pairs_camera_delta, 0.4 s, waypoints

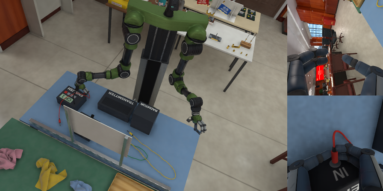R -533 -6 1948, 15 72 68, 90 19 -40, 7, tips 0 -15 128, 12 8 130, -12 10 131. L 424 281 1585, 23 92 -33, -23 38 90, 32, tips 0 25 130, 12 -24 131, -12 -24 130. Base. Camera 1631, 16 -60 -78

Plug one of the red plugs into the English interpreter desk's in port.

R: position x=-5 y=+3 z=-5 rotation rx=-0.1 ry=-0.2 rz=+0.1 grip=-7 thumb thumb_x=+0 thumb_y=+7 thumb_z=-3 index index_x=+0 index_y=-5 index_z=-3 middle middle_x=+0 middle_y=-6 middle_z=-4 | L: position x=-1 y=+1 z=+0 rotation rx=+0.1 ry=+0.0 rz=+0.0 thumb thumb_x=+0 thumb_y=+0 thumb_z=+0 index index_x=+0 index_y=+0 index_z=+0 middle middle_x=+0 middle_y=+0 middle_z=+0 | base forward=+0 left=+0 turn_left=+0.0
